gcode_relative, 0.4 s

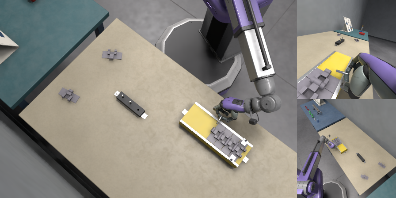R 344 555 60, 44 14 -88, 43 -90 7, 0, tips 18 37 104, 19 55 104, 7 35 81, -8 30 74, -17 31 66. Base. Camera 801 751 1426, -16 -29 -95, -88 47 1

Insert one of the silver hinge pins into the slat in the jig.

G91 G1 X-0.7 Y0.4 Z-2.6 A3.1 B-0.9 C-2.3 S0.5
